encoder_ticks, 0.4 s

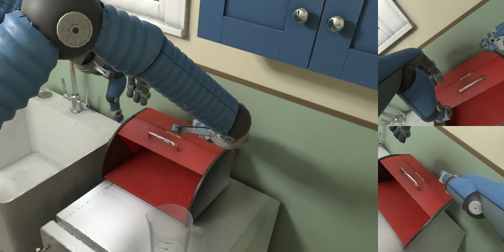R joints 134 15 -18 84 66 -38 -96, 796 -454 1070, 6 10 -99, 91 41 9, 46, tips 92 165 118, 47 229 155, 8 244 163, -31 231 155. L joints 142 -24 29 78 -60 -33 82, 783 -160 1162, 16 2 -99, -99 -1 -16, 77, tips 26 -23 198, 37 -125 200, 7 -126 200, -22 -127 194. Torso joints 317. Camera 31 -853 1748, 71 45 -54, 57 -82 7
3575,2224,1846,3000,2797,1613,952,46,92,165,118,47,229,155,8,244,163,-31,231,155,3659,1776,2381,2930,1361,1673,2983,77,26,-23,198,37,-125,200,7,-126,200,-22,-127,194,317

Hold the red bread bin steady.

3489,2288,1904,2906,2783,1534,853,46,92,165,118,47,232,150,8,245,163,-31,231,156,3504,1769,2526,2811,1032,1512,3164,76,27,-24,198,37,-125,200,7,-126,200,-22,-127,194,318
